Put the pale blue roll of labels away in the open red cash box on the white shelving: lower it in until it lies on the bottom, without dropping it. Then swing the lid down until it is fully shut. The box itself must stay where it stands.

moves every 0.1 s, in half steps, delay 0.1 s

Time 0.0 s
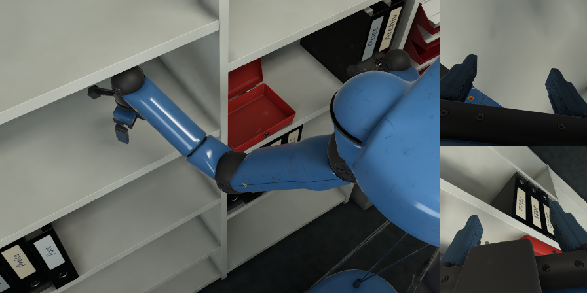C553 R601804515479597515483511402094e648772438 L436769472488596525536480591094e504747417

hold
R500496500502498501500 L504500495501500503500
R499492502504494500500 L506500490504498506500
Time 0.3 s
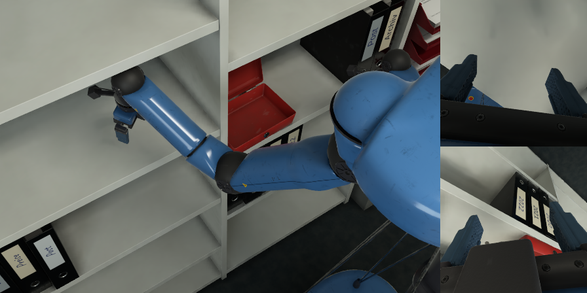C553 R601804515479597515484512402094e648772438 L436769471487596526536480591094e504748416

R499486502508490497500 L514500477509496510500
R498476504515484495500 L524502462514494519500
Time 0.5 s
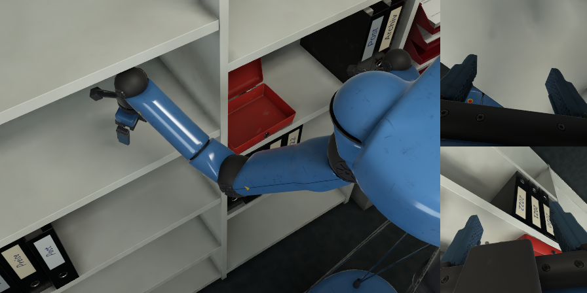C553 R601803515479596517488515402094e648772438 L438769469483594528535479591094e507751414

R496470505519478495500 L531502452518490525500
R496466505519474495494 L536498445519490527500
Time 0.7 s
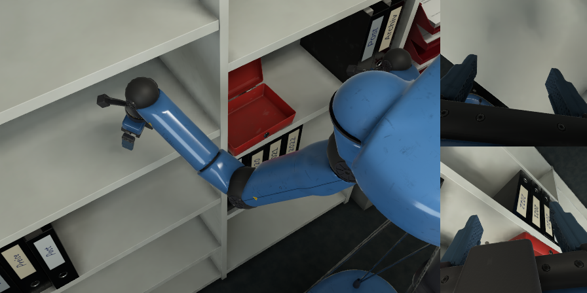C553 R600800516479595523496522403094e648772437 L441770464473590534534476591094e515758408

R497464507520474493500 L539496442519490527500
R494464508520474493500 L540496441520488530500
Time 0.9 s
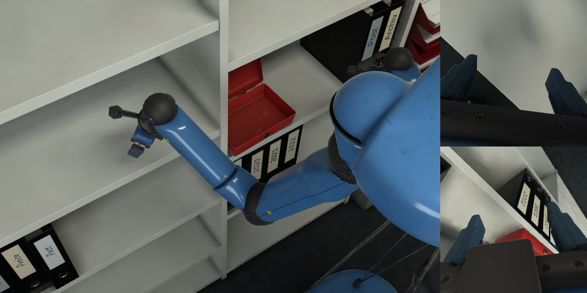C553 R600796517479594528507530405088e649772437 L445769458463584539533473590094e524764401

R492464508520474493500 L540494439520488530500
R492464508520474493500 L540492439518488529500
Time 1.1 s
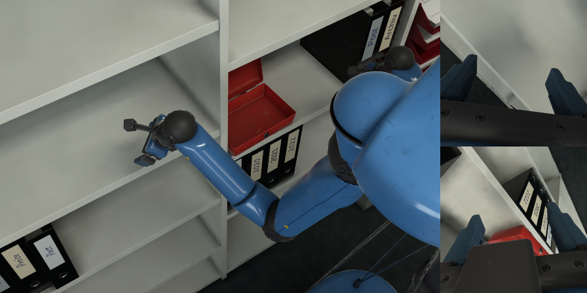C553 R600793517479593531515535407088e649772436 L449769452454578543532470590094e530767397

R494464508520474493500 L540492439517488527500
R494464508520474493500 L540492441515490526500
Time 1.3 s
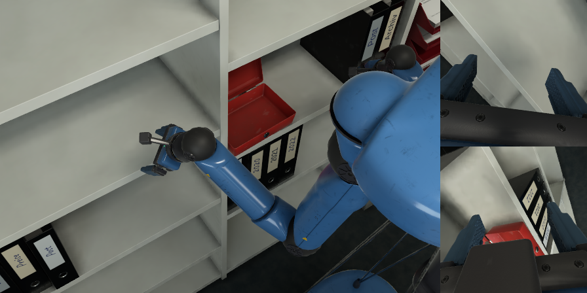C553 R599789518478590537525541412088e649772436 L453768446444569545532467589094e542770390

R492464508520474493500 L531492452513492521500
R492464508520474493500 L519496469509494515500
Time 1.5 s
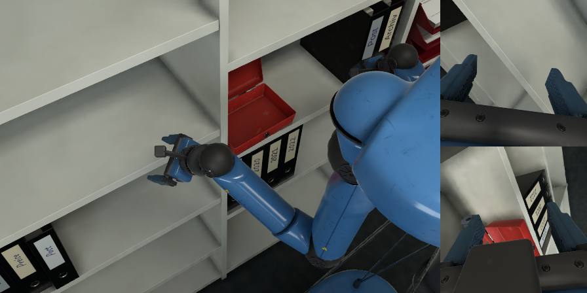C553 R598784519476587542537548421088e649772436 L458766438435560547532465588094e558772381

R490464509520476493500 L511500485
R490468509518478492500 L502500496501498503500
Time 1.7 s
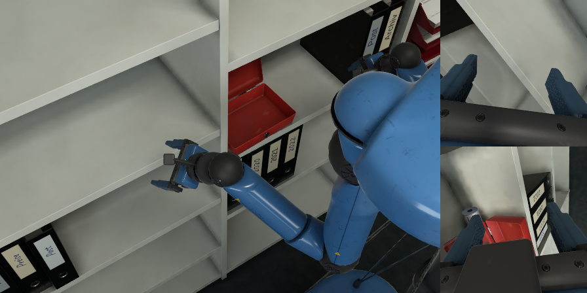C553 R597780520475585546544552427088e649772436 L459766436433557548532464588094e561772380

R492474508514482493500
R496484505509488495500 L499502502
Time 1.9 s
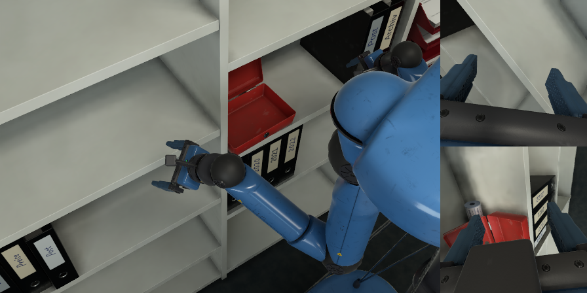C553 R596777521473583549552556435088e649772436 L459766436432556547531464588094e563772379

R497490501505494498500
R500496500
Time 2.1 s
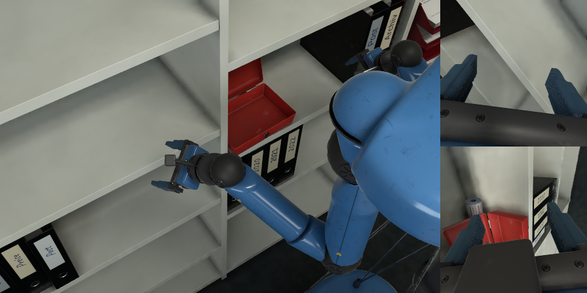C553 R596775521473582550555556438088e649772437 L459766436432556547531464588094e563772379

hold
hold
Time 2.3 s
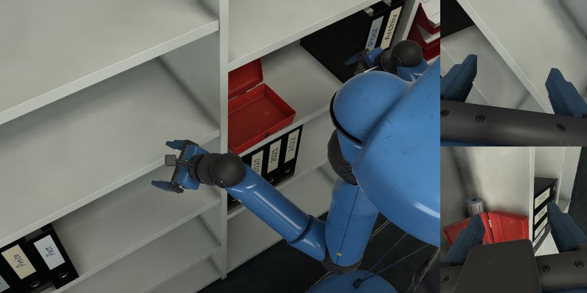C553 R596775521473582551555557438088e649772437 L459766436432556547531464588094e563772379

hold
R500502500 L500502500
R500508500e499508502 L500508500e500508500
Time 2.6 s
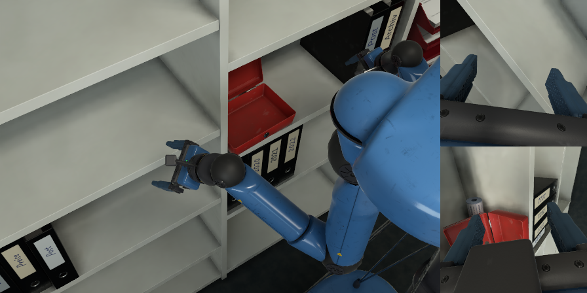C553 R596775521473582551555557438088e649772436 L459766436432556547531464588094e563772379

R500518500e499520502 L501516498e497520501
R500526500e499528502 L501524498e497528501
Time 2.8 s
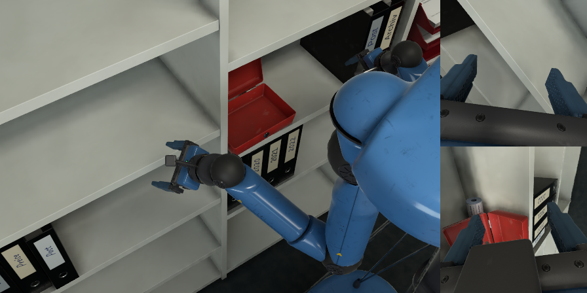C553 R596777521473582550555556438088e649774436 L459768436432556547531464588094e563774379

R500532500e499534502 L500532500e497534501
R500540500e500540500 L499542502e500540500
